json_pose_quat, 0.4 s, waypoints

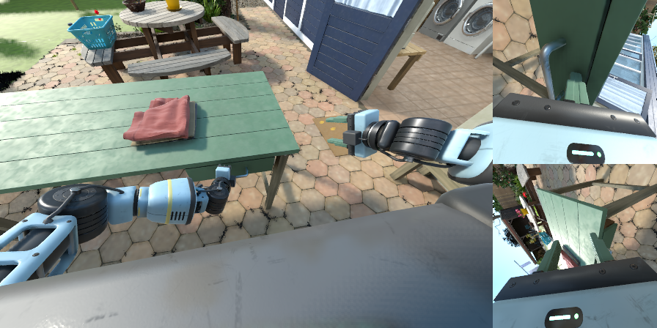R 490 -339 984, 79 21 -58, -56 -15 -81, 56. L 560 -5 755, 84 -25 -48, 46 -13 88, 0. Base. Head -10 55. Camera 164 -12 1340, 57 -10 -82, -17 -98 0
{"right": {"position": [0.490, -0.339, 0.984], "rotation": [0.362, -0.704, 0.543, -0.280], "gripper": 0.056}, "left": {"position": [0.560, -0.005, 0.755], "rotation": [0.409, 0.687, 0.517, 0.306], "gripper": 0.000}, "base": [0.000, 0.000, 0.000], "head": [-0.175, 0.959]}

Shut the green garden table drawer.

{"right": {"position": [0.493, -0.339, 0.982], "rotation": [0.362, -0.704, 0.543, -0.279]}, "left": {"position": [0.562, -0.005, 0.753], "rotation": [0.406, 0.687, 0.519, 0.306]}, "head": [-0.173, 0.959]}
